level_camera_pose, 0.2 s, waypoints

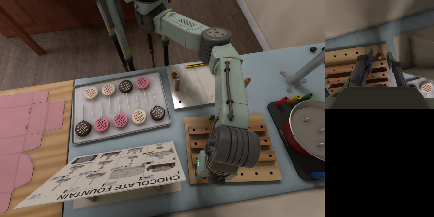R 114 543 3, -2 98 -20, -99 0 11, 36. Base. Camera 694, -3 92 40, 100 4 0
R529636251498598480401500511036 B500500500

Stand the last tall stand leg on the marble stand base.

R528643251498598480401500511036
